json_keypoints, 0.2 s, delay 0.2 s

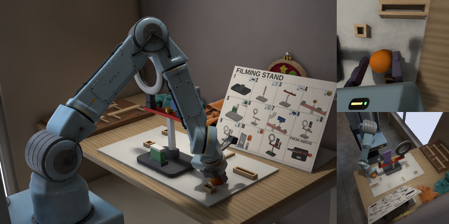R 541 -118 33, 50 14 -85, 27 -96 0, 56. Base. Camera -407 -1090 738, 58 74 -33, 77 -63 -7
{"arm": {"points": [480.3, -135.0, 135.0, 530.6, -81.9, 32.6, 551.0, -155.1, 32.8]}, "base": [0.0, 0.0, 0.000]}

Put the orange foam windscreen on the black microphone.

{"arm": {"points": [479.9, -134.2, 135.1, 535.6, -100.2, 32.7, 545.3, -135.0, 32.8]}, "base": [-0.1, 0.0, 0.000]}
